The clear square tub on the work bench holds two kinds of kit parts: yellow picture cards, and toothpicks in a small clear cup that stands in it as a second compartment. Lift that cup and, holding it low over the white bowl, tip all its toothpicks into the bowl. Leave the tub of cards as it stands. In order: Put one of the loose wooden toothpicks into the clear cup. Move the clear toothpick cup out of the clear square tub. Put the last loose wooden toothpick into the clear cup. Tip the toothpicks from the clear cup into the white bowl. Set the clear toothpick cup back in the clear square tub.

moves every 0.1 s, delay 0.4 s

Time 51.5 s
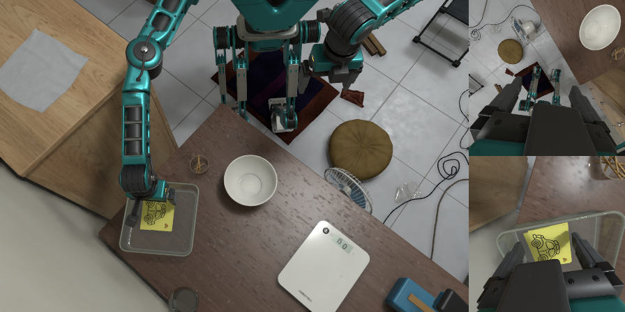C570 R442750308501600501599499490094e444684380 L550681359500600500400500492094e608632404

hold
R500502499499500500500
R501504499499499500500
R501505500
R501504500500500501500
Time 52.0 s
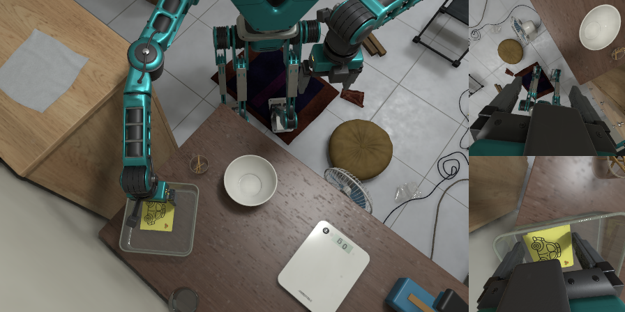C570 R442751308501600501599499490094e444685380 L550681359500600500400500492094e608632404

R501503499
R501502499
R503501500
R504501500500500501500
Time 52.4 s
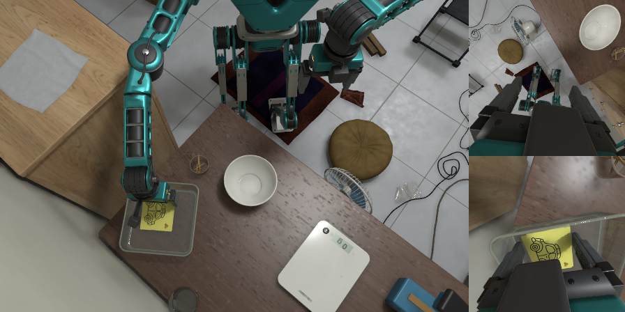C570 R442753308501600500600499490094e444685380 L550681359500600500400500492094e608632404

R503501500500500502500
R502502500500500502500
hold
R500501500500500501500
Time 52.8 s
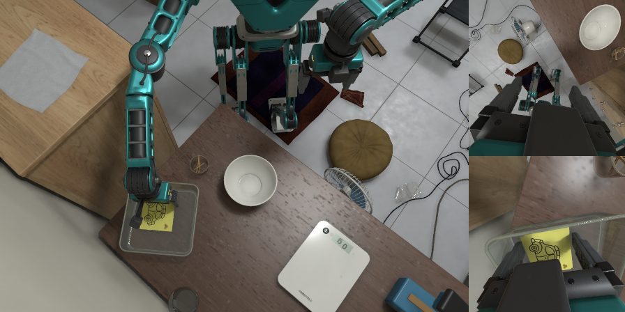C570 R443753308500600500600500490094e445686380 L550681359500600500400500492094e608632404

R500501500500500501485
hold
hold
hold
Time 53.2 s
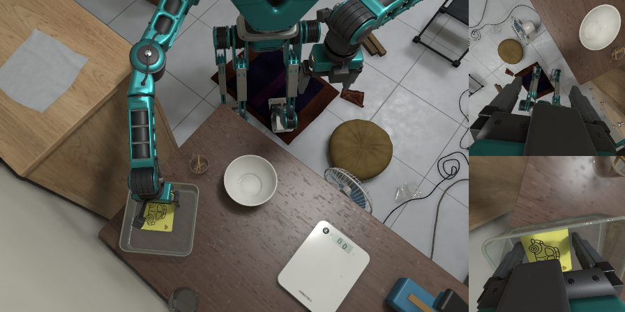C570 R444754308498600500599502490094e445686380 L550681359500600500400500492094e608632404

hold
hold
hold
hold
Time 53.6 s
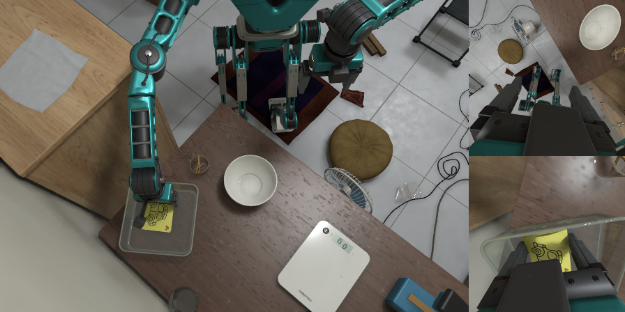C570 R444754307497600500599503490081e445686380 L550681359500600500400500492094e608632404

R500499500
R500497500
R501494500
R502492500e499491500
R503491500
R506490499
R509493499
R511497499
